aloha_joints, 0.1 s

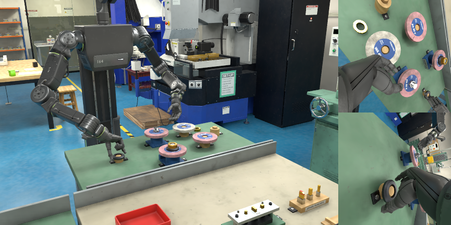R joints 21 36 -45 82 82 -55 -108, 455 -140 882, 38 14 -91, -37 93 -1, 50, tips 13 -3 105, 12 83 106, 5 36 62, -8 34 55, -18 33 50. L joints -36 38 6 119 68 -47 94, 338 230 973, 35 -91 -22, -32 -34 88, 30, tips 13 -18 104, 18 -61 105, 3 -60 105, -11 -61 102, -23 -62 92. Torso joints 916. Base. Camera 1716 -663 1498, -80 52 -30, 55 84 -2
[-0.627, 0.662, 0.105, 2.071, 1.181, -0.816, 1.632, 0.37, 0.013, -0.018, 0.104, 0.018, -0.061, 0.105, 0.003, -0.060, 0.105, -0.011, -0.061, 0.102, -0.023, -0.062, 0.092, 0.363, 0.623, -0.778, 1.430, 1.439, -0.963, -1.882, 0.62, 0.013, -0.003, 0.105, 0.012, 0.083, 0.106, 0.005, 0.036, 0.062, -0.008, 0.034, 0.055, -0.018, 0.033, 0.050, 0.916, 0.000, 0.000, 0.000]

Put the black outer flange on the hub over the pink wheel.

[-0.605, 0.824, 0.113, 2.074, 1.074, -0.852, 1.464, 0.38, 0.013, -0.018, 0.104, 0.018, -0.061, 0.105, 0.003, -0.061, 0.105, -0.011, -0.061, 0.102, -0.023, -0.062, 0.092, 0.362, 0.624, -0.778, 1.433, 1.438, -0.963, -1.881, 0.62, 0.013, -0.003, 0.105, 0.013, 0.082, 0.105, 0.005, 0.036, 0.062, -0.008, 0.034, 0.055, -0.018, 0.033, 0.049, 0.915, 0.000, 0.000, 0.000]
